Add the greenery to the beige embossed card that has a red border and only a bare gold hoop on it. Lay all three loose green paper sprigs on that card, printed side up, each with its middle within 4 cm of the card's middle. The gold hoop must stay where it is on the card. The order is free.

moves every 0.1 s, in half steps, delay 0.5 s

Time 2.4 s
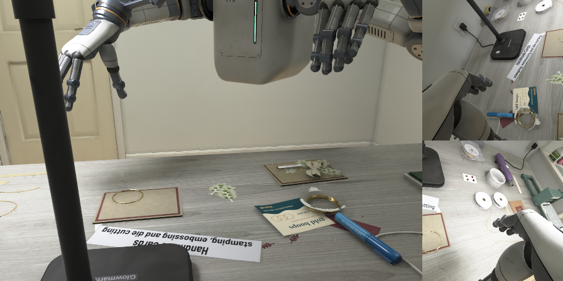C518 R446532406501600500438501422096t515488623i521606624m504606625r487607622l472604602e434496488 L547514388500600500562500578096t515512623i521394624m504394625r487393622l472396602e609509430

hold
Lt507496501i500497499m500499500
Lt537474501i501491496m500491499r500496499
Lt557443487i503475486m500478495r499487495l497496497
Lt548419466i505470479m500462483r497472485l494491493
Lt508414454i504473478m500466480r496470480l490484486
Lt485441465i503485485m500479484r496480485l491484485
Lt480471483i501495495r498491492l495493493
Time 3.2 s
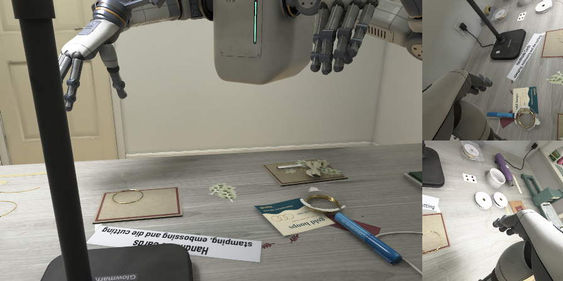C518 R446532406501600500438501422096t515488623i521606624m504606625r487607622l472604602e434496488 L547514388500600500562500578096t517511623i521394624m504394625r487393622l472396602e609509430

Lt488492497i501497497m501500499l498498497
Lt493502506i501506506m501530519r501512510l499502501
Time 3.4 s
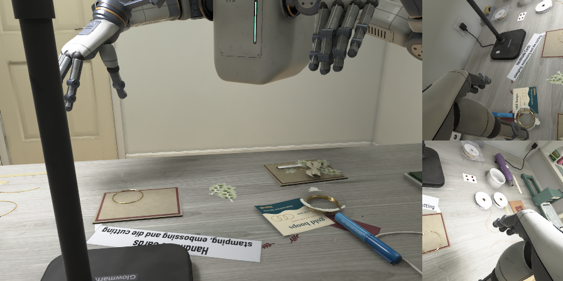C518 R446532406501600500438501422096t515488623i521606624m504606625r487607622l472604602e434496488 L547514388500600500562500578088t554486623i522384620m504383624r487387620l471395602e609509430

Lt492511513i502518514m501585515r503561521l502526513
Lt485517516i502525517m501604473r506598492l511566504
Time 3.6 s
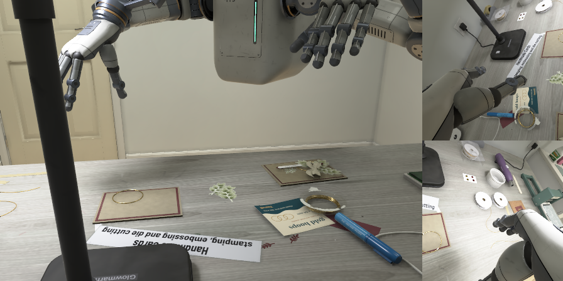C518 R446532406501600500438501422096t515488623i521606624m504606625r487607622l472604602e434496488 L547514388500600500562500578052t579427592i525365606m504355610r485366608l466388597e609509430

Lt478518511i502515510m501572444r506584449l516576470
Lt482512506i501511505r503539440l511547450
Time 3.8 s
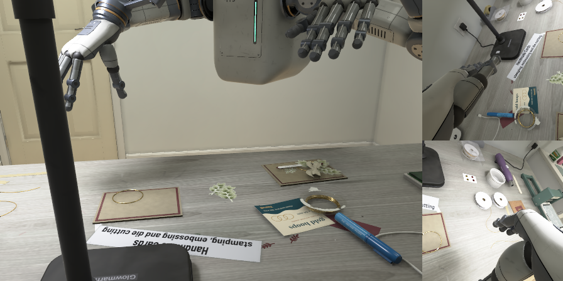C518 R446532406501600500438501422096t515488623i521606624m504606625r487607622l472604602e434496488 L547514388500600500562500578031t563400576i526360602m504348604r483357600l462380589e609509430

Lt492506502i500508503l507513465
Lt498502500m500500493
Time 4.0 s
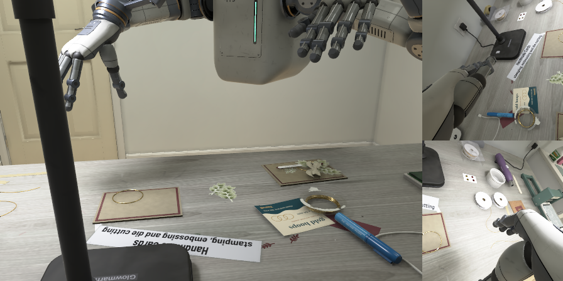C518 R446532406501600500438501422096t515488623i521606624m504606625r487607622l472604602e434496488 L547514388500600500562500578025t558399578i527361602m505357611r483360603l461383592e609509430

Lt500502500m500499494l501499495
Rm500498500 Ll500498497
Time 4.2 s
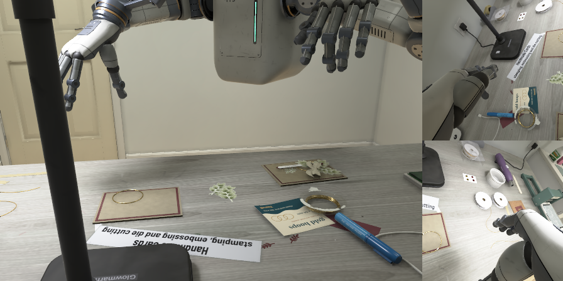C518 R446532406501600500438501422096t515488623i521606624m504606625r487607622l472604602e434496488 L547514388500600500562500578000t550409589i528377615m505436616r487423619l467416606e609509430

Ri498500500m500481499r500489501l500498501 Ll500499497
Ri496500500m500456485r500458494l502476507
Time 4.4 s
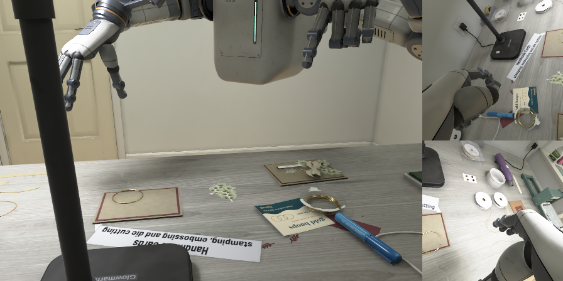C518 R446532406501600500438501422096t515488623i521606624m504606625r487607622l472604602e434496488 L547514388500600500562500578000t535419594i529384619m506460573r490463569l476464570e609509430

Ri495500500m502446462r502437467l506446496
Rm502461457r503451448l507440468
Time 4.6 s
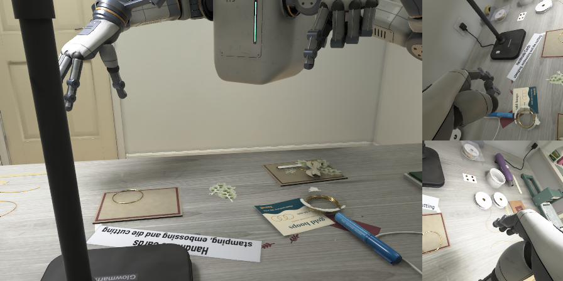C518 R446532406501600500438501422096t515488623i521606624m504606625r487607622l472604602e434496488 L547514388500600500562500578000t533420595i529390621m506460568r490462559l478464559e609509430

Ri498500500m502484471r502479458l505464455
Rl501490466
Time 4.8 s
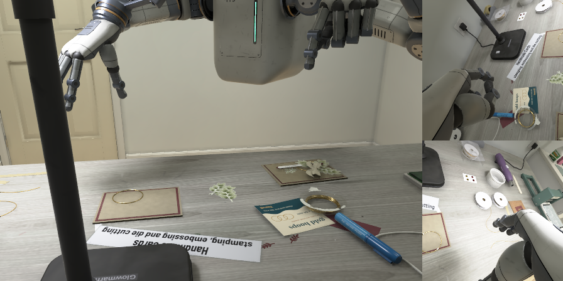C518 R446532406501600500438501422096t515488623i521606624m504606625r487607622l472604602e434496488 L547514388500600500562500578000t533421594i529390621m506460564r490462559l478463556e609509430

Rm500499494l500501485
Rt500501500i500499500m500500495r500501495
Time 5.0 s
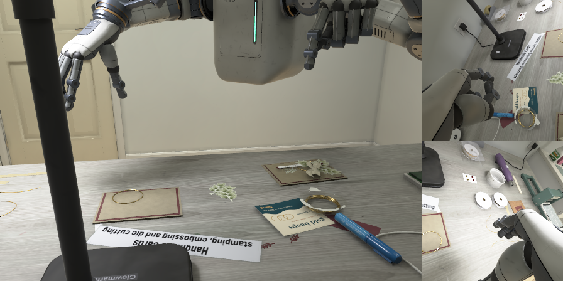C518 R446532406501600500438501422085t515488623i518605624m504570616r487575619l473587608e434496488 L547514388500600500562500578000t533422595i529390621m506459564r490462559l478463555e609509430

R501500501497498500500t500512501i500489501l501501497 L497504500499504501500
R503502506496494501500t500515501i500487501 L494512500500510503500
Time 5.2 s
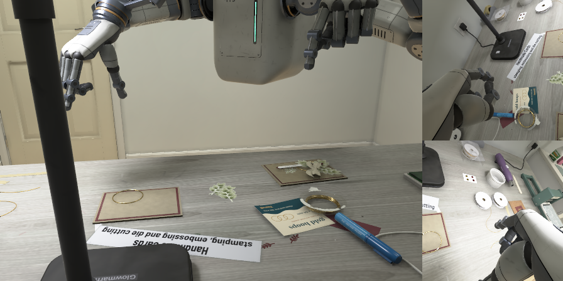C518 R446532406501600500438501422073t515488623i516604624m505547590r489542589l477548596e434496488 L547514388500600500562500578000t533422595i529390621m506459564r490462559l478463555e609509430

R504506510490488502500t500514501i500485501l500500499 L492520500499514504500
R506508514486482503500t500513500i500486500 L489526500497520506500
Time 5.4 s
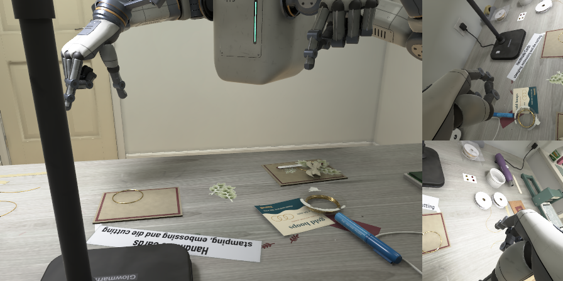C518 R446532406501600500438501422071t515488623i515605624m506544579r490539570l478538564e434496488 L547514388500600500562500578000t533422595i529390621m506459564r490462559l478463555e609509430

R509510520483478503500t500513500i500487500 L484530499496526507500
R510512524480474503500t500513500i500488500 L480536497497530509500
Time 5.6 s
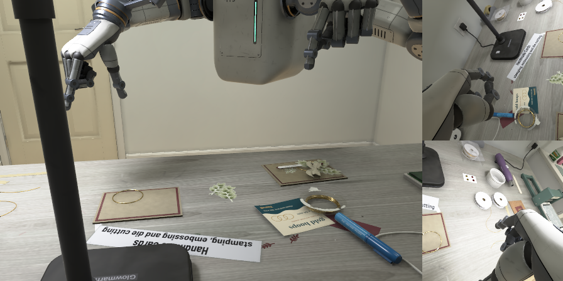C518 R446532406501600500438501422071t515488623i515605624m506544576r490539569l478539561e434496488 L547514388500600500562500578000t533422595i529390621m506459564r490462559l478463555e609509430

R510514524477474503500t500511500i500488500 L477542497499532510500
R510512524477472503500t500509500i500488500 L476544496497534511500
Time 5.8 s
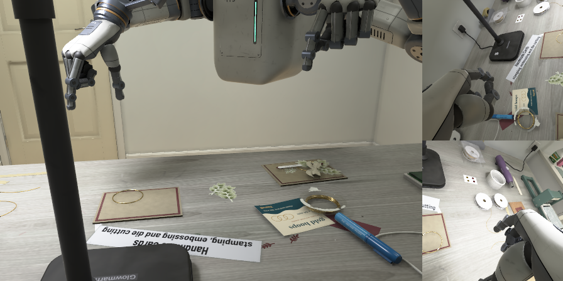C518 R447532407500600499439499421056t515498624i515595625m506544574r490540566l479539560e434497489 L547515388499600499565501576000t533422595i529390621m506459564r490462559l478463555e609510430

R512512525477472503500t500509500i500489500 L473544496496534510500
R510512524477472503500t500509500i500495500 L473542496496534510500
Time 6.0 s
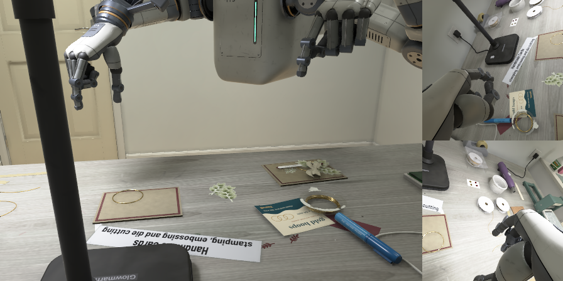C518 R447533408500600493444494417044t515506625i515586625m506544574r490540566l479539560e431499493 L545518387497600498570503571000t533422595i529390621m506459564r490462559l478463555e608514432

R509514525477472503500t500500499 L472542495496534510500
R509514525477472503500t500504499i500493499m500500498r500500499l501500499 L472542495496534510500
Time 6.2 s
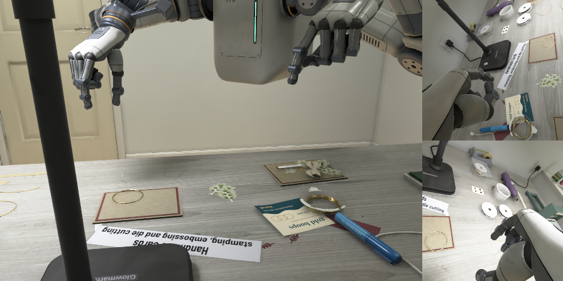C518 R448534410499599486453487413031t515514624i515578625m506544574r490540566l478539560e429501499 L543522387494600498578506563000t533422595i529390621m506459564r490462559l478463555e607517433

R512514525477474503500t500503500i500498500m501500500r500500501l501500500 L470542493496534510500
R513516527475474503500t500504500i500498499m500500499r500500499 L469544495496534510500
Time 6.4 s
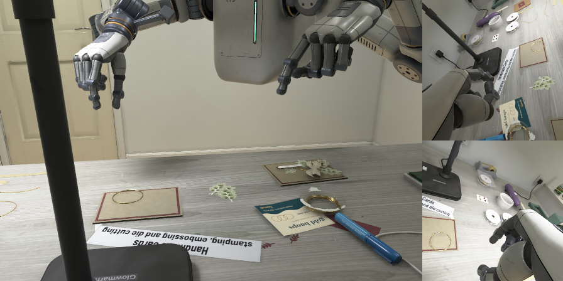C518 R450536413500597475464477410019t515522625i516569625m506544574r490540566l478539560e425505509 L540528386489599498586511549000t533422595i529390621m506459564r490462559l478463555e606521435

R512516528475472503500i500502500m500500501r500500501 L467544493496532510500
R512516531476472502500t500502499i500497499r500500499e509520556 L466544495496534510500
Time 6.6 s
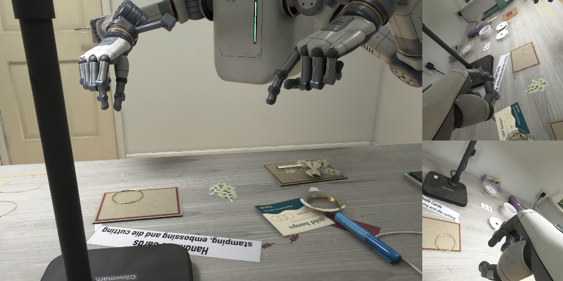C518 R451537414501595469472470409013t515526625i516565626m506544574r490540566l478539560e425506513 L537532386486599498590513541000t533422595i529390621m506459564r490462559l478463555e605522435

R512518531476474502500t500499500i500502500r500500501e515526551 L462548496496534510500
R513520532475476503500t500503500i500498500m500500499r500500499l500500499e515522548 L455558498496534510500
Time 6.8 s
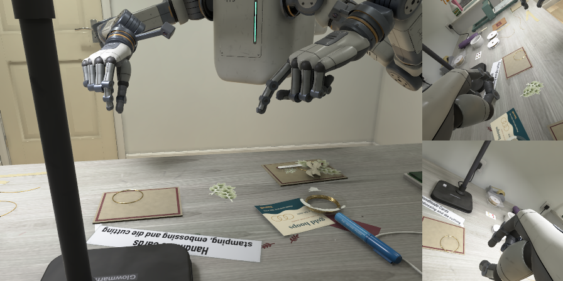C518 R451538417504592461482462409012t515526624i516564625m506544574r490540566l479539559e424507520 L534536386482598499594517529000t533422595i529390621m506459564r490462559l478463555e603524435

R516522535473476502500t500505499i500496499m500500497r500500497l500500497e515518545 L453564502497528509500
R517524539472476500500e516516541 L458566506497520506500
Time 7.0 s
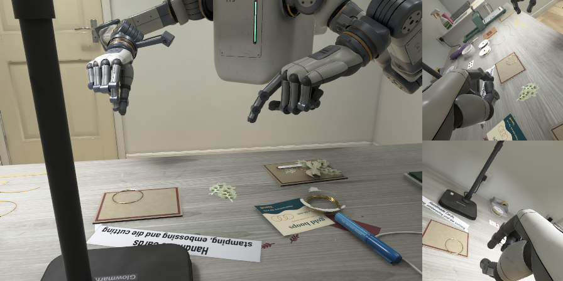C518 R453539419506588453491453412008t515529624i516562625m507544573r490540566l479539559e424509526 L530541385479598501596521516000t533422595i529390621m506459564r490462559l478463555e601525434

R520528548472478500500t499497501i499504501m500500502r500500501l500500501e519516541 L466558506497512503500
R525530555469482498500m500500502l500500502e522518541 L477540506
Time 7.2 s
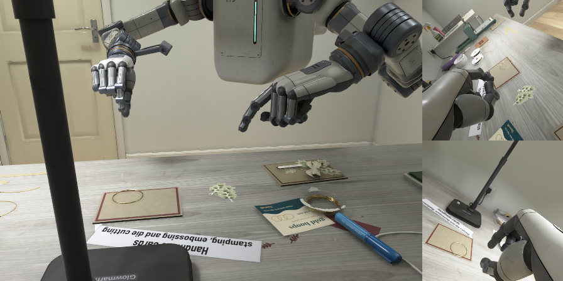C518 R454541423511583446500446416007t515531624i516562625m506544574r490540566l479539559e425511533 L526546384475597502597525503000t533422595i529390621m506459564r490462559l478463555e598527432

R532538565469486495500m500500502e527524544 L490522504
R531540569472494492500t500499500l500500501e532526542 L499508501
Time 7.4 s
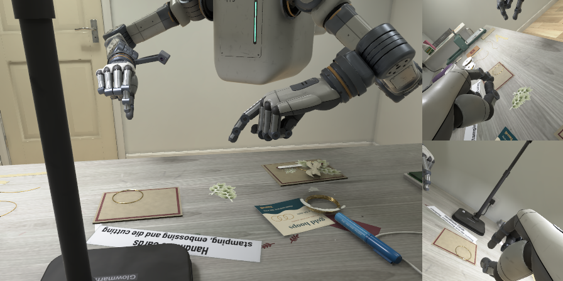C518 R456543426515578439509438422007t515531624i516562625m506544574r490540566l479539559e426514538 L521552384472596505595528490000t533422595i529390621m506459564r490462559l478463555e592529429

R528534558477498492500 L500502500500500500500
R520522539484500493500
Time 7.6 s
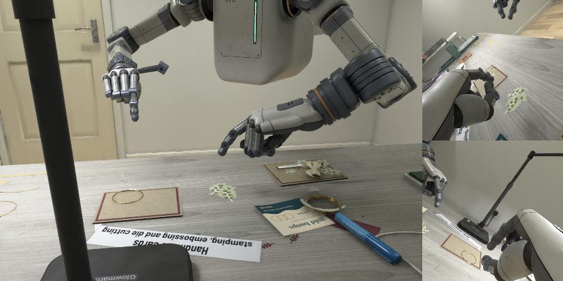C518 R458545430521571433516430430001t515535623i516558624m507544571r490540563l479539557e428515543 L516559385470595507594530482000t533422595i529390621m506459564r490462559l478463555e587532429

R512512520491500497500
hold
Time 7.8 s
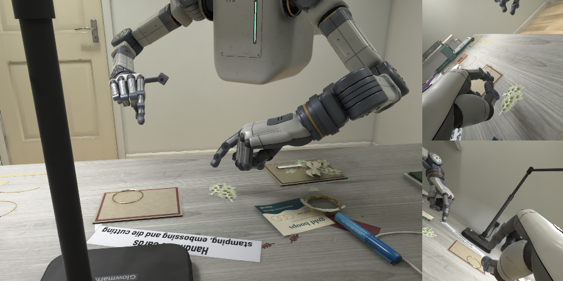C518 R461549437527561425520421443007t515531624i515563625m507544574r490540565l479539559e432519550 L513565386470595507593531480000t533422595i529390621m506459564r490462559l478463555e585534429

R501500501
hold
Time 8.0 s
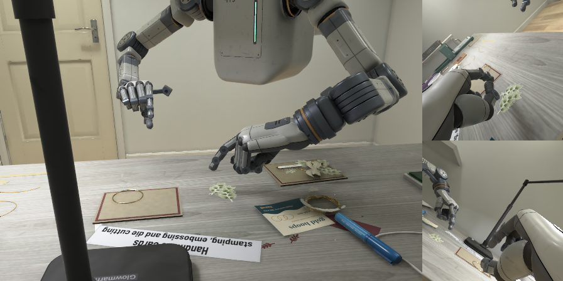C518 R465553445529552420518415451008t515530624i515563625m507544574r490540566l478539559e435521554 L513565386470595506593531480000t533422595i529390621m506459564r490462559l478463555e585534429

R500500500
L501504501
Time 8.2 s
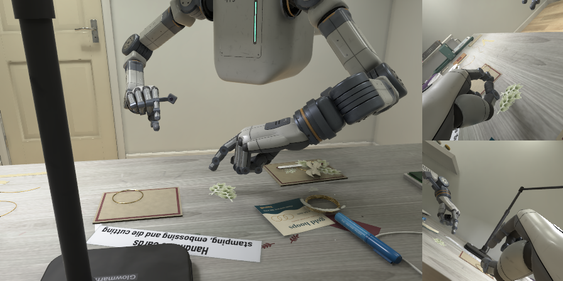C518 R466555448530547417516412455008t515530624i515563625m507544574r490540566l478539559e437522555 L513565386470595507593531480000t533422595i529390621m506459564r490462559l478463555e585534429

L501512504
L500526508
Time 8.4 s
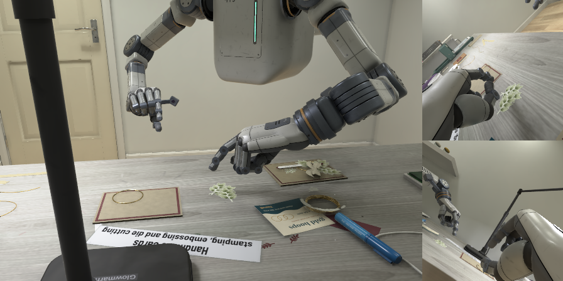C518 R467555449530547417516412456008t515530624i515563625m507544574r490540566l478539559e437522555 L513565386470595507593531480000t533422595i529390621m506459564r490462559l478463555e585534429

L502540513
L502542510
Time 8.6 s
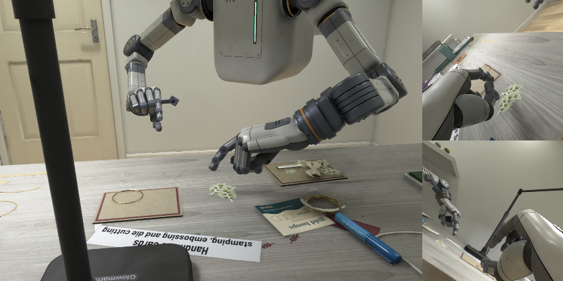C518 R467555449530547417516412456008t515530624i515563625m507544574r490540566l478539559e437522555 L513565386470595507593531480000t533422595i529390621m506459564r490462559l478463555e585534429

L503536506
L500526503
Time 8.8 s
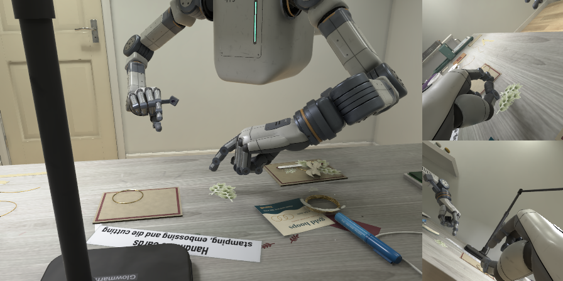C518 R467555449530547417516412456008t515530624i515563625m507544574r490540566l478539559e437522555 L513566386470595507593531480000t533422595i529390621m506459564r490462559l478463555e585534429

L499520501
L500512500
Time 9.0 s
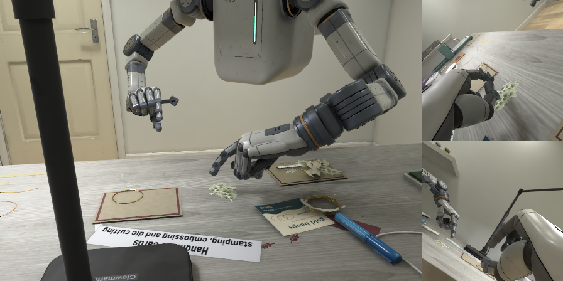C518 R467555449530547417516412456008t515530624i515563625m507544574r490540566l478539559e437522555 L514569387470595507593531480000t533422595i529390621m506459564r490462559l478463555e585535430

Li500501501
hold
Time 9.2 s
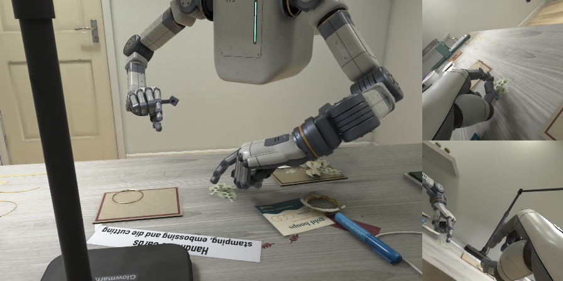C518 R467555449530547417516412456008t515530624i515563625m507544574r490540566l478539559e437522555 L514574388470595507593531480000t533422595i529390621m506459564r490462559l478463555e585536432

L500504500
Li499504502
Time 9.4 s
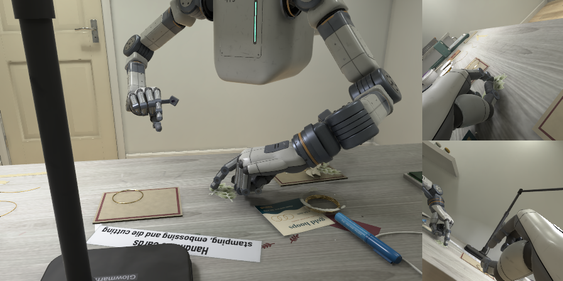C518 R467555449530547417516412456008t515530624i515563625m507544574r490540566l478539559e437522555 L514576388470595507593531480000t533422595i529390621m506459564r490462559l478463555e584537433

Li499505502
hold
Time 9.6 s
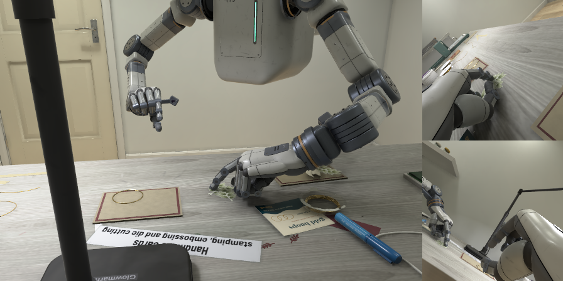C518 R467555449530547417516412456008t515530624i515563625m507544574r490540566l478539559e437522555 L514577388469595507593531480000t533422595i529388620m506459564r490462559l478463555e584537433

hold
Li499505502
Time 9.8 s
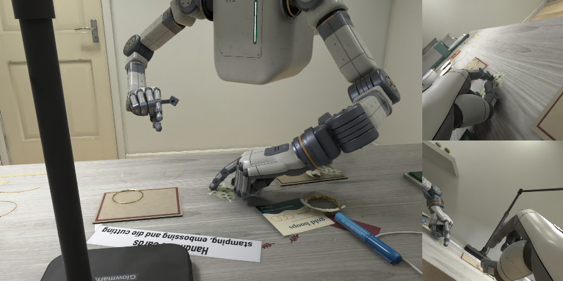C518 R467555449530547417516412456008t515530624i515563625m507544574r490540566l478539559e437522555 L514577388469595507593532480000t533422595i529387620m506459564r490462559l478463555e584538433

R500502500499500499500 L499504504i499506502
R500508500494500497500 L492504517499496499500
R500516500490500496500 L483504534500492497500i499506502
R500524500484498493500 L471506555500486497500
R499532501479498493500 L463506573500482497500
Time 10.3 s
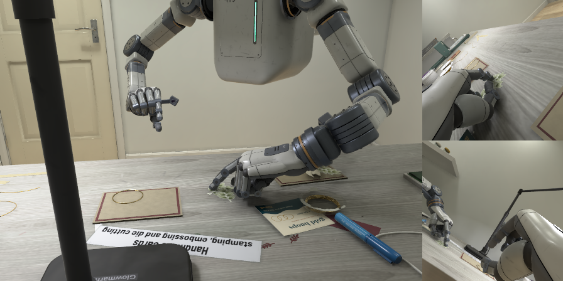C518 R467555449530547417516412456008t515530624i515563625m507544574r490540566l478539559e437522555 L514577388469595507593532480000t533422595i529388621m506459564r490462559l478463555e584538433

R499540501474500492500 L459506583501480499500i501505502
R500546503472500489500 L453506588501480499500
